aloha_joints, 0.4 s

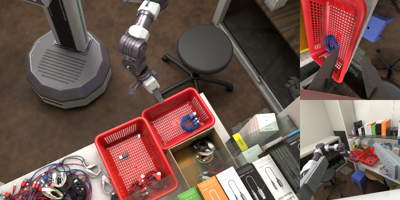R joints 96 29 -25 96 -66 29 -82, 446 4 567, -3 100 -7, 100 3 2, 104. L joints 31 102 -37 108 -77 -28 -118, 339 685 86, 18 55 -81, -57 -61 -54, 47. Torso joints 577. Camera 890 764 1370, -38 -8 -92, -31 95 4
[0.543, 1.772, -0.650, 1.878, -1.346, -0.483, -2.062, 0.45, 1.668, 0.509, -0.442, 1.675, -1.152, 0.503, -1.430, 1.00, 0.577]

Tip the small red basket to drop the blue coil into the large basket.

[0.439, 1.730, -0.719, 1.710, -1.109, -0.495, -2.218, 0.30, 1.669, 0.509, -0.441, 1.675, -1.152, 0.503, -1.429, 1.00, 0.576]
